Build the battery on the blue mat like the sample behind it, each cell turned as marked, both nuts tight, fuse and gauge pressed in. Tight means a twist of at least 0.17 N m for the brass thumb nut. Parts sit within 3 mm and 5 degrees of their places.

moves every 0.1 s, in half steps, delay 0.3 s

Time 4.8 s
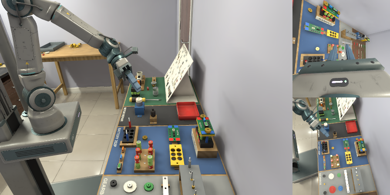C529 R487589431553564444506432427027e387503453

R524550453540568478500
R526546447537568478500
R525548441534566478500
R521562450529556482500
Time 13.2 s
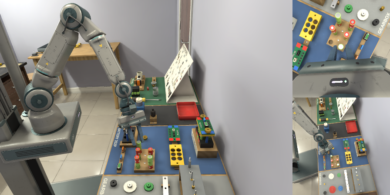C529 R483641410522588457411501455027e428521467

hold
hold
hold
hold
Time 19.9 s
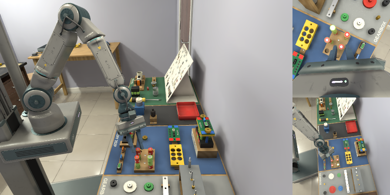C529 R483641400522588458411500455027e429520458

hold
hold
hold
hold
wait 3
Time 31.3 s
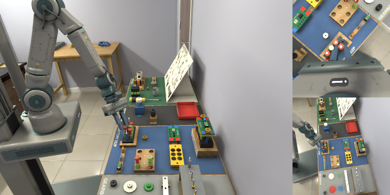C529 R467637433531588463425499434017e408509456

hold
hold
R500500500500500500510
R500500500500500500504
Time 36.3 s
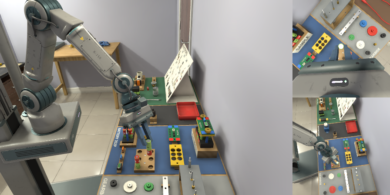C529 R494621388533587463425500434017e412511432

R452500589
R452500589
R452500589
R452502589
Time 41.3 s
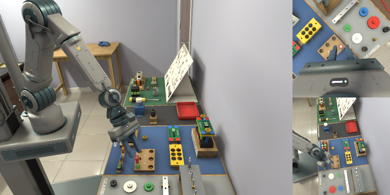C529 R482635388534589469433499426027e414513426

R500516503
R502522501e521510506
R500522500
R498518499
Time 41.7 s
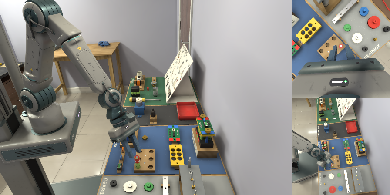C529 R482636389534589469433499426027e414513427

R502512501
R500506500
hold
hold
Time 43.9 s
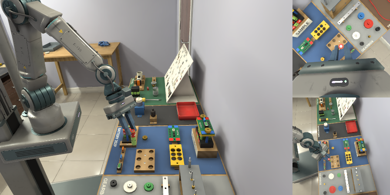C529 R479615399534589468433499426017e397506432

R475500599
R475502599
R476502597
R477506593
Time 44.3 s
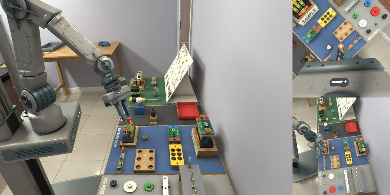C529 R473615421534589468433499426017e391503442

R481526571
R489550544
R496572522e574516476
R500582507
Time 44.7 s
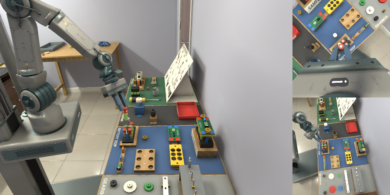C529 R468616441534589468433499426017e387503447

R500566500
R500542500
R497518500
hold
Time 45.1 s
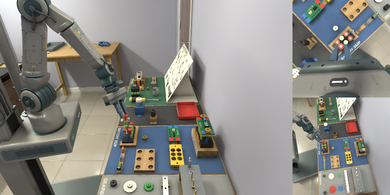C529 R467632445533589468433499426017e402506443

hold
hold
hold
R501506498
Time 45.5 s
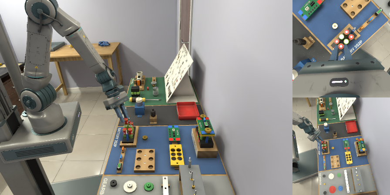C529 R467635445534589469433499426017e408508442

R500512500
R500516500499500502500
R500518500
R500518500
R500518500
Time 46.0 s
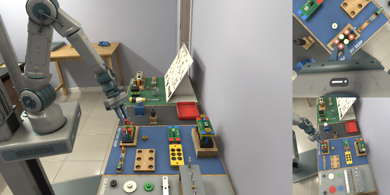C529 R467637445534589469433499426017e409509442

R500510500
hold
hold
R500500500500500500510
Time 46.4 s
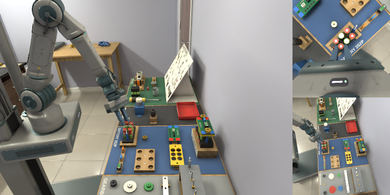C529 R467640445533589468433498426017e414511442

hold
R500498503
R500486503
R502470501
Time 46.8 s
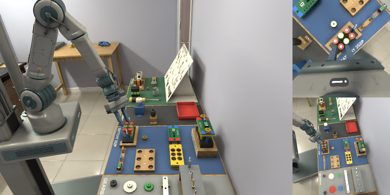C529 R467641445533589468432498426027e415511442

R503456500501500498493
R509454494501502498500
R530470478500512500500
R552488459498524499500
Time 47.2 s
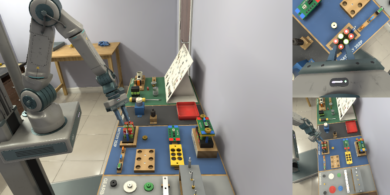C529 R467637445533589468432498426026e411510442

R568500444498532499500
R577500436498536499540
R582500432497538498540e564536463
R582500432497538498540
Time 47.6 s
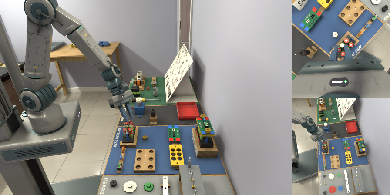C529 R475631439530589464424499435020e408508441

R582500432497538498517
R581498434497538498500
R581500434497536498500
R582500432497536498500
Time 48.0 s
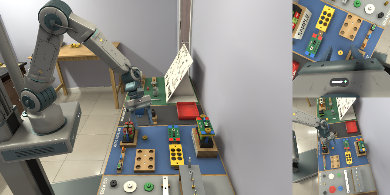C529 R492631424519588456409499459067e422516434

R581508434497536498500e565566474
R576522437497536498500e567574476
R561546451497528498500e563576483
R543566467497518498500
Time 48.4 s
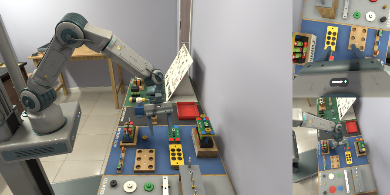C529 R510631410506587451401499486067e435527429

R522562481498510499500
R508542493
R500520500
hold
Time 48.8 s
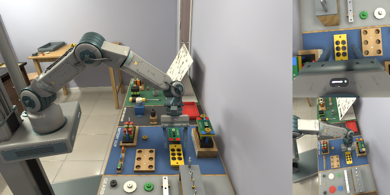C529 R522642400497586449400500505067e449543425

hold
hold
R500506500
R502516501
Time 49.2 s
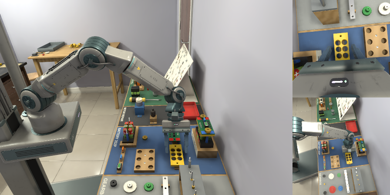C529 R522646400497586449400500506067e452547425

R500522503
R499522502
R498518499
R498512499
R500506500
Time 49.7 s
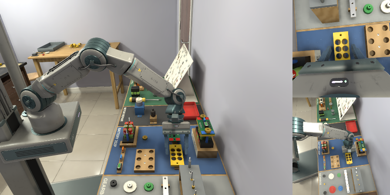C529 R522649400497586449400500506067e453549425

hold
hold
R500500500500500500478
hold
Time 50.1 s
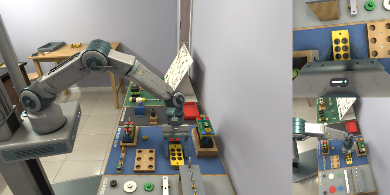C529 R522652400497586449400500506067e453550425

hold
hold
hold
hold
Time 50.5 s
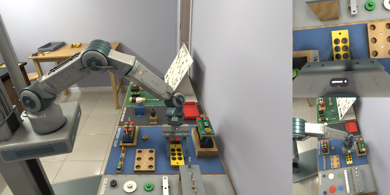C529 R522652400497586449400500506051e454550425

R500484500500500500504
R499464502
R492438504e475464496
R481420511e464450498
R462422526
R444438543
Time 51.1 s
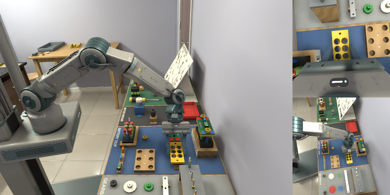C529 R522648400497586449400500506052e452548425

R429462554
R421484558
R418496561
R418500561
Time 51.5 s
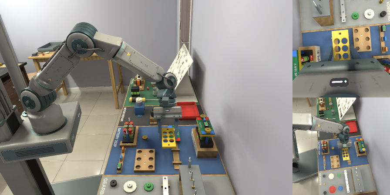C529 R514633406498586449400501506052e443535427

R417500560e462462524
R417500560e461466521
R418500561
R419500559
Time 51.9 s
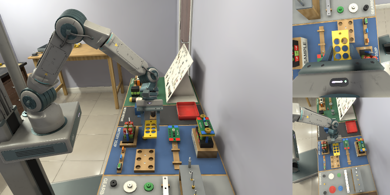C529 R495631420498586449400501506052e433524434

R427500552
R443502542
R466508524
R484512511
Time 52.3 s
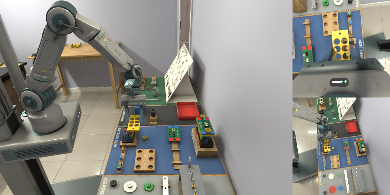C529 R477631433498586449400501506052e425517440

R496510502
hold
hold
hold
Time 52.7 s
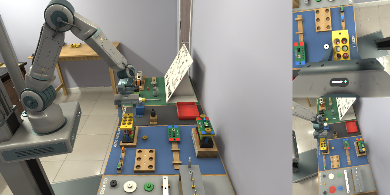C529 R470633437497586449400500506052e422515443

R500506500
R500512500
R502514501
R502516501
R500520500
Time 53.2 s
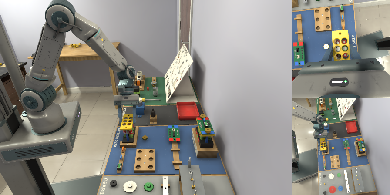C529 R470634437497586449400500506052e423516443

R500522500
R500520500
R500514500e513510493
R500508500e508506493
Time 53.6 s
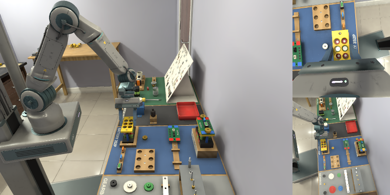C529 R470638438497586449400500506052e426517443

hold
R500500500
hold
R500500500500500500513
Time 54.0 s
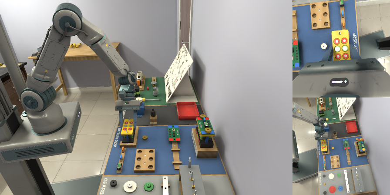C529 R470641437497586449400500506052e428519442

hold
hold
hold
R500498500
R500486500
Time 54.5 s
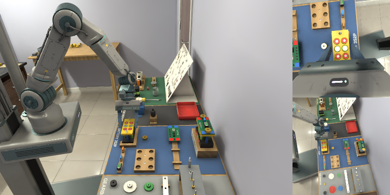C529 R470641438497586449400500506065e428519443

R501474498
R506470499502500501500
R516472499504500501500
R541484499513500500500
R567496498518500499500
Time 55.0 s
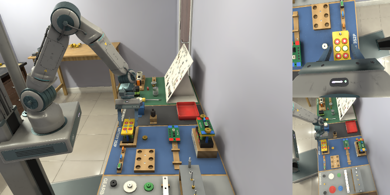C529 R471638437497586449400500506065e426518443

R590502498524500498500
R600500498530500498500e536532450
R602498498530500498500e540540445
R604500496530500498500e543546447
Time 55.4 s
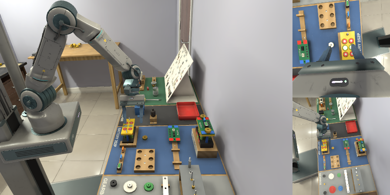C529 R479634437497590457400500506065e426518439

R606502500530500498500e545554451
R602502498530500498500e547560452
R592504498528500496500
R580510498522500497500
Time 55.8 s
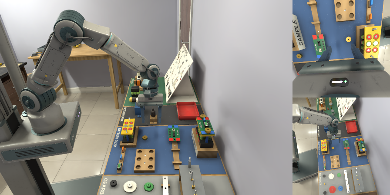C529 R501634437498597477400500506065e435526429

R550534501514498498500
R522556501
R504552501501500498500
R500538500
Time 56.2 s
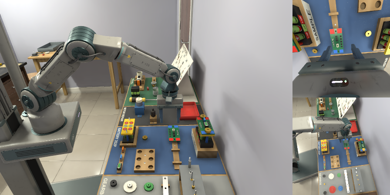C529 R521634437500600497400500506065e445539420

R500520500
R500506500
hold
hold
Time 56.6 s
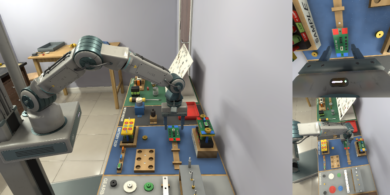C529 R524645437500600500400500505065e449546419

R500514500e503510492
R499526502
R497528500
R500518500
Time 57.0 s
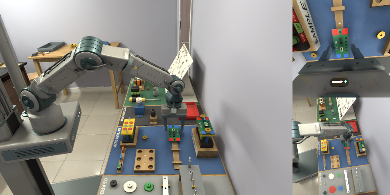C529 R524646437501600500400501505065e449546419

R500510500
hold
hold
R500500500500500500481
